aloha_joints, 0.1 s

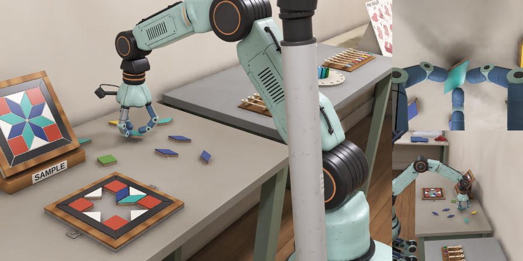R joints 4 24 82 1 62 74, 542 -36 21, 1 0 -100, 19 -98 0, 27, tips 0 -23 133, 18 11 132, -17 11 133. Torso joints 123. Base. Camera -327 894 597, 53 -75 -40, -80 -59 5
[0.070, 0.419, 1.425, 0.022, 1.077, 1.297, 0.19, 0.000, -0.023, 0.133, 0.018, 0.011, 0.132, -0.017, 0.011, 0.133, 0.123, 0.000, 0.000, 0.000]

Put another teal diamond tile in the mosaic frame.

[0.034, 0.362, 1.471, 0.012, 1.088, 1.382, 0.09, 0.000, -0.021, 0.131, 0.017, 0.010, 0.131, -0.015, 0.008, 0.131, 0.123, 0.000, 0.000, 0.000]
